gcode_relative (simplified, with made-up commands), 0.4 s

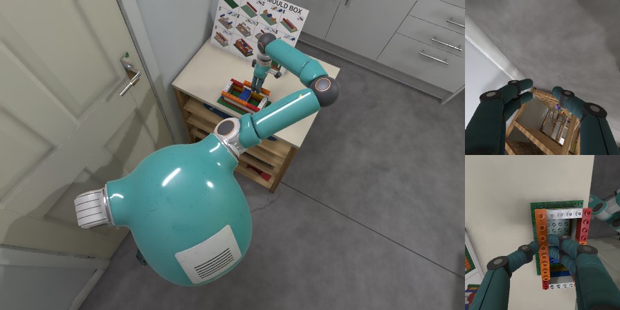R 331 -501 858, -3 5 -100, -52 85 6, 10, tips 0 -12 145, 12 14 146, -12 15 146. L 6 320 234, -68 31 -66, 1 -90 -43, 30, tips 0 24 146, 12 -23 147, -12 -23 147. Base. Camera -267 -17 1828, 35 -21 -91, -48 -88 2

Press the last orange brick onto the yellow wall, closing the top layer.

T1 G91 G1 X1.4 Y1.2 Z-12.7 A0.5 B-0.5 C-1.5 S0.0
T1 M100 (thumb) 0.0 -0.8 1.2
T2 G91 G1 X0.0 Y0.0 Z0.0 A0.0 B0.0 C0.0 S30.0
